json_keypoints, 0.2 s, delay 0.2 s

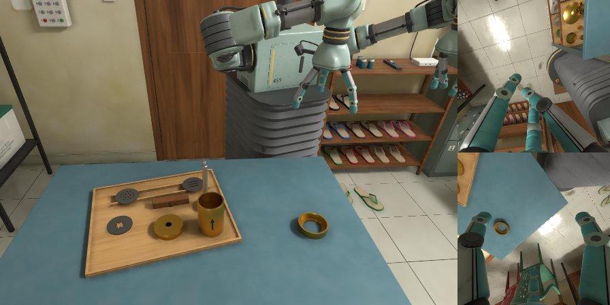R 443 -93 1075, 0 0 -100, 0 100 0, 142, tips 0 -82 147, 71 41 147, -71 41 147. L 499 257 1093, 0 0 -100, 0 -100 0, 37, tips 0 -15 143, 26 -19 157, -28 -16 157. Base. Camera 1060 -595 1402, -78 30 -55, 35 94 1
{"right": {"points": [442.8, -92.8, 1195.0, 442.4, -174.0, 1075.1, 442.8, -11.9, 1074.9], "thumb": [0.0, -81.8, 146.7], "index": [70.7, 40.8, 146.7], "middle": [-70.7, 40.8, 146.7]}, "left": {"points": [498.7, 257.5, 1213.1, 498.5, 229.0, 1093.1, 498.5, 285.9, 1093.1], "thumb": [0.0, -15.2, 143.3], "index": [25.8, -19.2, 157.3], "middle": [-27.8, -15.7, 157.2]}, "base": [0.0, 0.0, 0.000]}

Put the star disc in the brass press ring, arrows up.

{"right": {"points": [442.6, -92.8, 1195.0, 442.3, -174.0, 1075.1, 442.7, -11.9, 1074.9]}, "left": {"points": [498.5, 257.5, 1213.2, 498.4, 237.3, 1093.2, 498.4, 277.7, 1093.2], "thumb": [0.0, -22.8, 138.2], "index": [10.6, -8.7, 144.8], "middle": [-11.1, -5.7, 144.8]}, "base": [0.2, 0.1, 0.000]}
